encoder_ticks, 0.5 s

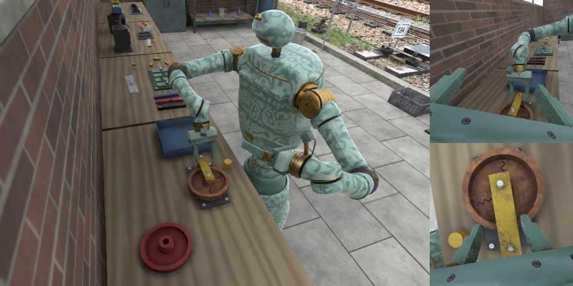R joints 92 16 -93 103 -122 76 -14, 438 60 110, 7 37 -93, 99 -17 1, 60. L joints 16 62 21 106 -65 91 -104, 419 322 363, 25 -97 -7, -90 -20 -40, 110. Torso joints 303. Base. Camera 855 754 842, -43 -65 -63, -85 53 4
3094,2235,986,3219,662,2911,1888,60,2236,2749,2288,3256,1310,3080,865,110,303,0,0,2048

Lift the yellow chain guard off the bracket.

3037,2205,971,3163,623,2860,1916,60,2236,2748,2288,3255,1310,3080,864,110,303,0,0,2048
